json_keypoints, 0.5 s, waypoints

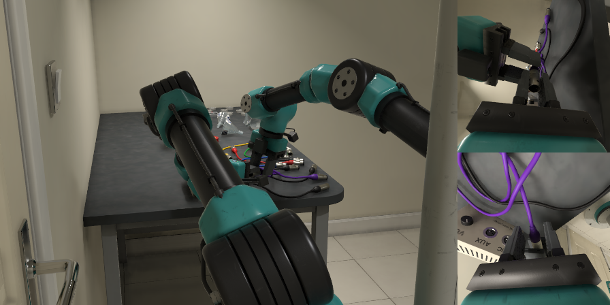R 849 -52 75, 12 22 -97, -78 -58 -23, 36. L 828 -17 70, 62 -78 -10, -2 11 -99, 18. Camera -555 403 535, 93 -24 -27, -25 -97 -2
{"right": {"points": [834.6, -78.6, 191.4, 871.3, -35.5, 81.9, 827.3, -68.2, 68.8]}, "left": {"points": [753.6, 77.0, 81.7, 827.2, -14.6, 50.8, 828.1, -18.7, 88.9]}}

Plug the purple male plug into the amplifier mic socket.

{"right": {"points": [834.6, -78.7, 192.4, 871.8, -35.1, 83.1, 826.7, -68.7, 69.6]}, "left": {"points": [753.1, 77.1, 81.4, 823.1, -18.8, 61.1, 831.7, -14.1, 78.5]}}
